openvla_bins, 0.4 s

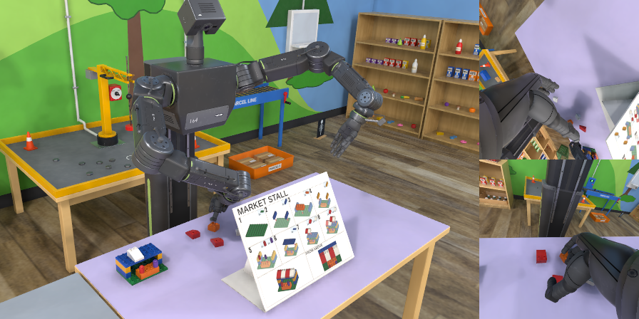R -99 192 1537, -43 86 25, -13 -34 93, 34, tips 13 7 93, 12 72 94, 5 36 62, -8 34 55, -18 33 50. L 360 -35 1628, -59 75 -30, 1 -37 -93, 81, tips 13 10 103, 18 -89 104, 3 -90 105, -11 -90 102, -24 -88 86. Base. Camera 865, 3 -93 -37

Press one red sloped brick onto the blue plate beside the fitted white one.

139 148 141 130 85 112 110 128 128 128 128 128 128 128 128 128 128 128 128 128 128 128 128 128 128 128 128 128 255 128 128 128 128 128 128 128 128 128 128 128 128 128 128 128 128 128 128
